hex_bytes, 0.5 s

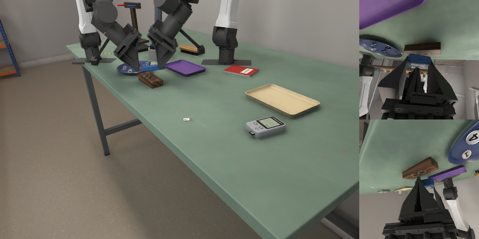R -163 271 829, 67 74 3, -2 -2 100, 0. L -76 263 842, -64 77 -2, 4 0 -100, 49. Camera 326, -3 50 86, 100 5 0

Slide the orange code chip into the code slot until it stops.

8097D97CC806791800FFF7D281F8017EB7D2811678
